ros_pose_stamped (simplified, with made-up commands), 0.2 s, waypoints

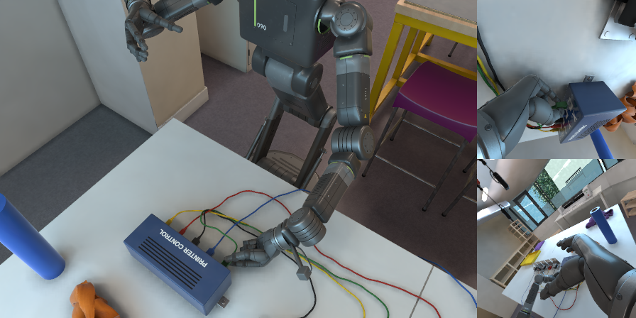R 439 -65 427, -4 98 -18, 99 6 9, 96, tips 15 -12 123, 21 106 124, 4 106 125, -13 107 122, -28 104 102. L 645 312 41, 72 -69 -10, 11 -2 99, 2, tips 15 -34 124, 16 -58 126, 7 -45 64, -10 -43 57, -21 -41 52. Base. Camera 914 598 953, -46 -42 -78, -64 76 -3
right_pose: {position: {x: 0.4393, y: -0.0648, z: 0.4267}, orientation: {x: -0.507, y: -0.579, z: -0.462, w: 0.441}}
right_gripper: {position: 0.0960}
right_thumb: {thumb_x: 0.0149, thumb_y: -0.0121, thumb_z: 0.1231}
right_index: {index_x: 0.0211, index_y: 0.1056, index_z: 0.1242}
right_middle: {middle_x: 0.0039, middle_y: 0.1063, middle_z: 0.1253}
right_ring: {ring_x: -0.0125, ring_y: 0.1067, ring_z: 0.1216}
right_little: {little_x: -0.0281, little_y: 0.1044, little_z: 0.1022}
left_pose: {position: {x: 0.6446, y: 0.3122, z: 0.0411}, orientation: {x: 0.672, y: 0.310, z: 0.245, w: 0.626}}
left_gripper: {position: 0.0023}
left_thumb: {thumb_x: 0.0153, thumb_y: -0.0339, thumb_z: 0.1242}
left_index: {index_x: 0.0159, index_y: -0.0578, index_z: 0.1257}
left_middle: {middle_x: 0.0069, middle_y: -0.0446, middle_z: 0.0638}
left_ring: {ring_x: -0.0102, ring_y: -0.0426, ring_z: 0.0571}
left_little: {little_x: -0.0214, little_y: -0.0412, little_z: 0.0520}
base: {forward: 0.0000, left: 0.0000, turn_left: 0.000}

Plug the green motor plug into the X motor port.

left_pose: {position: {x: 0.6484, y: 0.3120, z: 0.0432}, orientation: {x: 0.672, y: 0.310, z: 0.246, w: 0.626}}
left_gripper: {position: 0.0002}
left_thumb: {thumb_x: 0.0195, thumb_y: -0.0635, thumb_z: 0.1117}
left_index: {index_x: 0.0221, index_y: -0.0283, index_z: 0.1108}
left_middle: {middle_x: 0.0069, middle_y: -0.0446, middle_z: 0.0640}
left_ring: {ring_x: -0.0104, ring_y: -0.0424, ring_z: 0.0571}
left_little: {little_x: -0.0211, little_y: -0.0408, little_z: 0.0523}
base: {forward: 0.0003, left: 0.0000, turn_left: -0.001}
